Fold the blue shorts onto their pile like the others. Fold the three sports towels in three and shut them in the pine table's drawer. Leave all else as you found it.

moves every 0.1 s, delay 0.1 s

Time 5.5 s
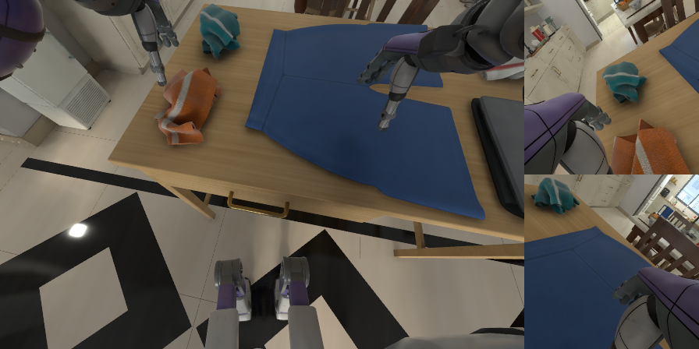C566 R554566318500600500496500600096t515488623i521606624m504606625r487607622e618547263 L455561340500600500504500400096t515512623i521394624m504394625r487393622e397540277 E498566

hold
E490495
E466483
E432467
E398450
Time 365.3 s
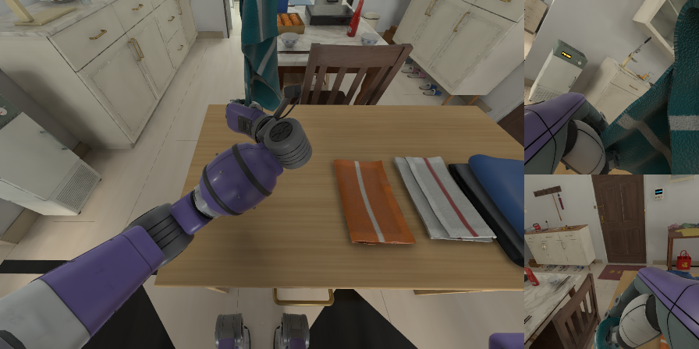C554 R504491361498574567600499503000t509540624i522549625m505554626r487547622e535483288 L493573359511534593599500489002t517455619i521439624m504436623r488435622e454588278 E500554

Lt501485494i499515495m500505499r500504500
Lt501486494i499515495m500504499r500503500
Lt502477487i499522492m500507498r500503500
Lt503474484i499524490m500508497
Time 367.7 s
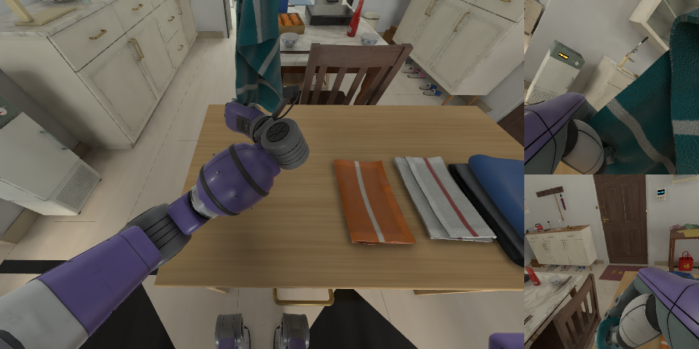C554 R504491361498574567600499504000t509540624i522549625m505554626r487547622e537483288 L492573359512535593599501487000t512450619i522444625m503440625r488447622e453588278 E500554

R519509499498488493500 L484496499496510511500
R519511499497486493500 L482496499495511512500
R519511499497486492500 L483495500495511511500e467492501
R519512499498486492500e537501497 L483494501495511511500
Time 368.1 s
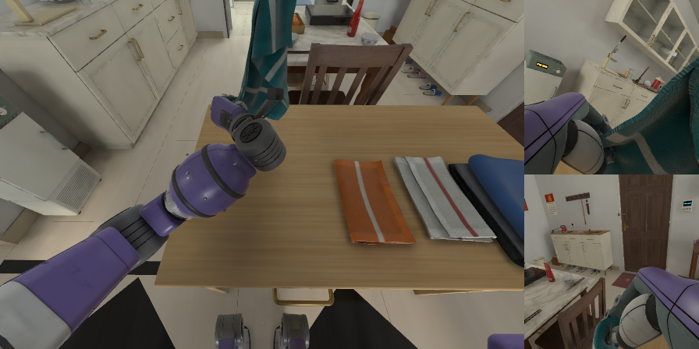C554 R511495361494576564597490521000t509540624i522549625m505554626r487547622e551483290 L486572358518542589596514474000t512450619i523444625m505440625r488447622e442587277 E500554

R518512499498486492500 L484494500495511512500
R518512499497486492500 L484494500495511512500t508473483
R518513499497486492500 L485493500495511512500
R517515499498486492500 L485492500495511511500
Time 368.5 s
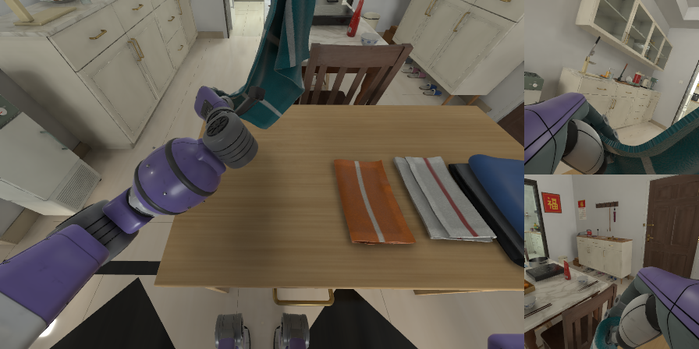C554 R519500360490579560588479542000t510540624i522549625m505554626r487547622e566484289 L479570358524553581585528456000t512450619i523444625m505440625r488447622e429583277 E500554

R516515498498487492500 L486492500496511511500r500501500
R516515498498487492500 L487491500496512511500
R515516499497486493500 L487490501495512511500t508473483e473480499
R515517500497486493500 L487489501495511512500e474478500
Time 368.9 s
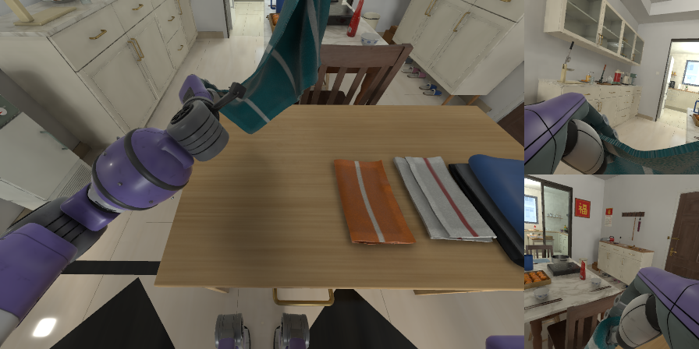C554 R526507359489582556575471559000t510540624i522549625m505554626r487547622e578488287 L474567358528562573572537441000t512449619i523444625m505440625r488448622e418578276 E500554

R515517499497486492500 L488489500495511512500e476478499
R513517499498486492500e525518495 L489490500495511511500m500514494e479480498
R513517499498486492500e525520495 L489488500495511511500e480479498
R513519499498486492500 L490488501495511512500e481479498
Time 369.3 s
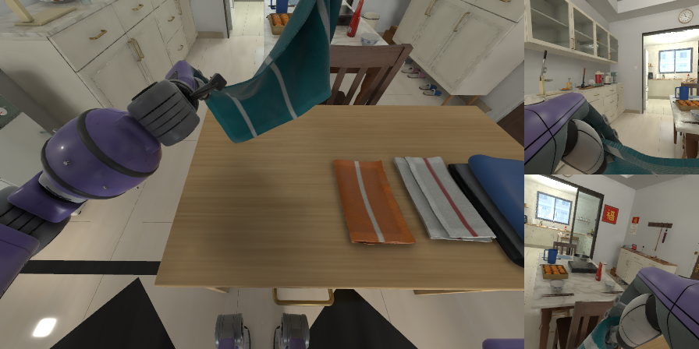C554 R531513359487585551561466572000t510540624i522549625m505554626r487547622e589493284 L469564358528570565557543430000t512449619i523444625m505440625r488448622e408569276 E500554

R513518499498487492500 L490487501496511512500e482478498
R512519499498487492500 L490487500495511511500t508473483i497524488
R511519499498486493500 L492487500495511511500
R510520499498486493500 L493486501495512511500
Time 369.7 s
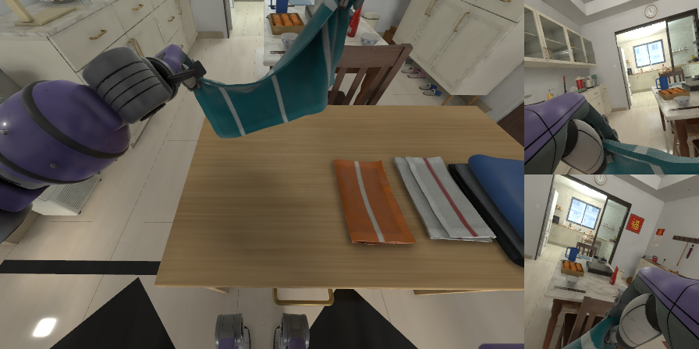C554 R537522358488588546539462584000t510541624i522549625m504554626r487547622e598500281 L465558358524580555535545418000t512449619i522444625m504440626r488448622e401560275 E500554

R510521499498486492500 L494486501495512512500i498525488
R509521499497486492500 L494486500495511512500
R508521499497486492500 L495486500495511511500m501515493
R508522499498486492500 L496485500495511511500i498525487r500501500
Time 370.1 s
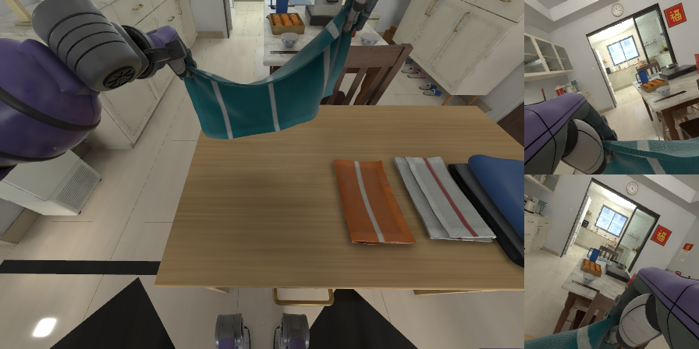C554 R541530358490591540517462591000t510541624i522549625m504554626r487547622e605506277 L462553357518587546514544411000t511449619i521444625m504440626r488448622e398552276 E500554

R507523499498486492500t511544473e511510491 L496484501496511512500
R506522499498486493500e509506491 L497485501496511512500
R505521499498487493500 L497485500495511511500
R504517499498490494500 L498487500496509508500
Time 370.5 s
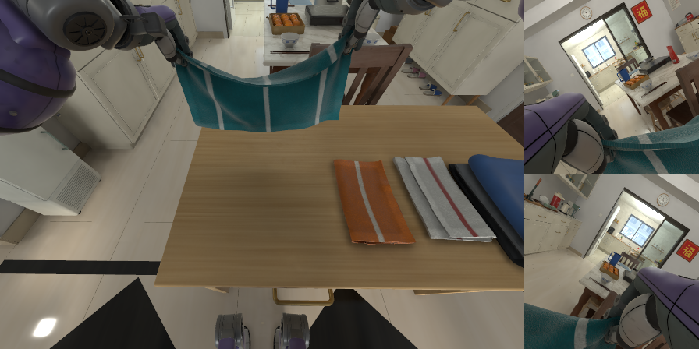C554 R543540357492593536495464593000t510541624i522549625m504554626r487547622e610510273 L460547357510592538493539408000t512449619i522444625m504440626r488449622e397545278 E500554

R503513499499493496500 L500491500497506506500
R502506499499496498500 L500496500499503503500
hold
R499499500500500500500
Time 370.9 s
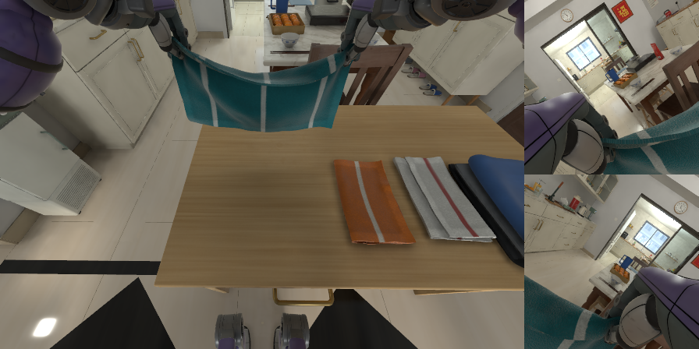C554 R544544357494594534484466593000t510541624i522549625m504554626r487547622e612512272 L460544357506594534483534408000t512449619i522444625m504440626r488449622e397541279 E500554

hold
hold
hold
hold
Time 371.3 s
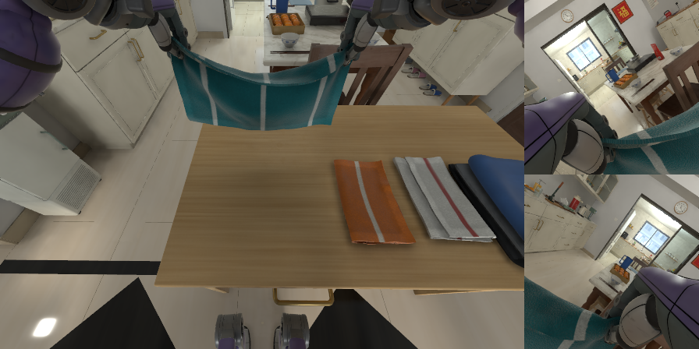C554 R544544357494594534484465592000t510541624i522549625m504554626r487547622e612512272 L460544357506594534483535408000t512449619i522444625m504440626r488449622e397541279 E500554

hold
hold
hold
hold
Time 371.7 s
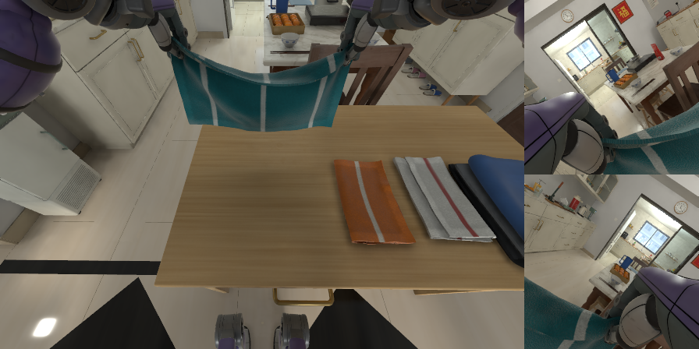C554 R544544357494594534484465593000t510541624i522549625m504554626r487547622e612512272 L460544357506594534483535408000t512449619i522444625m504440626r488449622e397541279 E500554

hold
hold
hold
hold
